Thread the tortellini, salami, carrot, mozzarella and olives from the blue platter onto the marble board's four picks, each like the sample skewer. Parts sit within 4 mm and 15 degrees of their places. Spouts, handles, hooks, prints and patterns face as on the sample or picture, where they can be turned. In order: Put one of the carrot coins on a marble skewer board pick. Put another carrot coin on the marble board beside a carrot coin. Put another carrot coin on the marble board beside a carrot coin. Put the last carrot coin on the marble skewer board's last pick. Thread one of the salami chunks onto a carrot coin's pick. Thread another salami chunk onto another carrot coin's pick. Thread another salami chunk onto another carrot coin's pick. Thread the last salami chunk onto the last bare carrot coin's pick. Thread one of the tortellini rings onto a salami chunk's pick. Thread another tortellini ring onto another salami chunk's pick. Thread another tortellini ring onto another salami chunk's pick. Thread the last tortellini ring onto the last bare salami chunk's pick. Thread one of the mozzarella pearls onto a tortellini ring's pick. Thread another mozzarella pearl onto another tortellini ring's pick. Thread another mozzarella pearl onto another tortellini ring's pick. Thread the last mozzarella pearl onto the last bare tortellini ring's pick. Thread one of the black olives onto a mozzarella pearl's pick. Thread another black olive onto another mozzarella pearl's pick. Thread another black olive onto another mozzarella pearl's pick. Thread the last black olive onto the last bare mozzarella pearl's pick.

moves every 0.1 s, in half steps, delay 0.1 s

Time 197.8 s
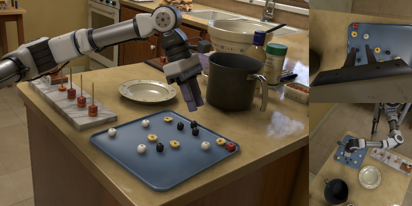C525 R529595448540588476448500414029e423577476

R584542459500550500500
R576538460501542498500
R560532469501530498500
R541522480501520498500
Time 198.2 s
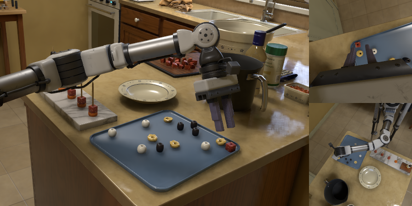C525 R549605438527588462419499442029e445580462

R521510490
hold
R500500500
hold
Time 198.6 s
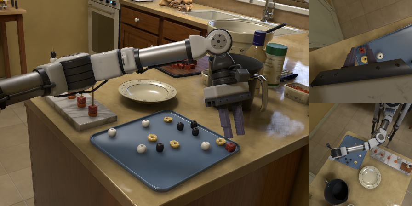C525 R553607436525588460415500447029e452580456

R499502502
R499510502
R499520502
R499526502
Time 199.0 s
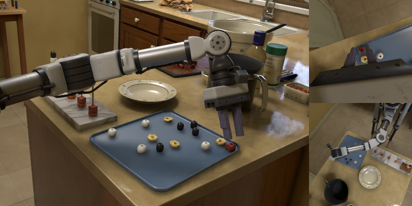C525 R553608436525588460415500447029e451580457

R499528502
R499522502
R499516502500500500495
R500510500
